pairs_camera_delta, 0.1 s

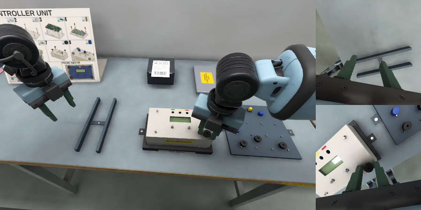R 145 81 454, -1 64 77, 89 36 -29, 29. L -294 15 477, 0 65 76, 54 -63 55, 55. Base. Head 4 50. Camera 1291, 0 -64 -77

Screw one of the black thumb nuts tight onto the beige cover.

R: position x=+0 y=+0 z=+0 rotation rx=+0.0 ry=-17.1 rz=-20.8 | L: position x=+0 y=+0 z=+0 rotation rx=+0.1 ry=+0.1 rz=+0.1 | base forward=+0 left=+0 turn_left=+0.0
